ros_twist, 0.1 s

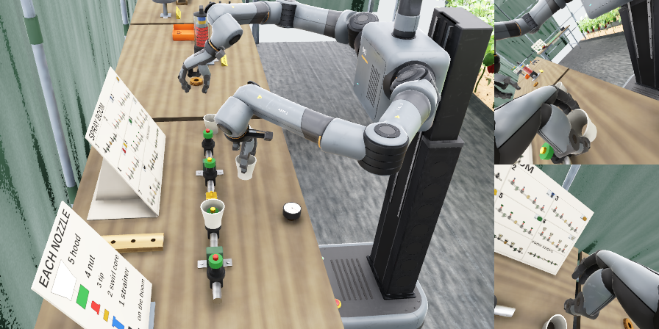R 643 -154 1039, 0 -1 -100, 96 -28 0, 39, tips 17 18 124, 26 74 124, 6 75 124, -13 41 66. L 507 179 973, 0 0 -100, 28 96 0, 47, tips 17 -14 123, 26 -77 125, 6 -77 124, -13 -42 57. Base. Camera 622 1250 1716, -9 -81 -57, -100 9 2

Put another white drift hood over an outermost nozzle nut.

right_twist: {linear: {x: 0.006, y: 0.007, z: -0.003}, angular: {x: 0.00, y: 0.00, z: 0.00}}
right_gripper: {position: 0.040}
right_thumb: {thumb_x: 0.000, thumb_y: 0.000, thumb_z: 0.000}
right_index: {index_x: 0.000, index_y: 0.000, index_z: 0.000}
right_middle: {middle_x: 0.000, middle_y: 0.000, middle_z: 0.000}
right_ring: {ring_x: 0.000, ring_y: 0.000, ring_z: 0.000}
left_twist: {linear: {x: 0.053, y: 0.195, z: 0.115}, angular: {x: 0.03, y: -0.03, z: 0.52}}
left_gripper: {position: 0.032}
left_thumb: {thumb_x: 0.000, thumb_y: 0.000, thumb_z: 0.000}
left_index: {index_x: 0.000, index_y: 0.000, index_z: 0.000}
left_middle: {middle_x: 0.000, middle_y: 0.000, middle_z: 0.000}
left_ring: {ring_x: 0.000, ring_y: 0.000, ring_z: 0.000}
cmd_vel: {linear: {x: 0.000, y: 0.000}, angular: {z: 0.00}}
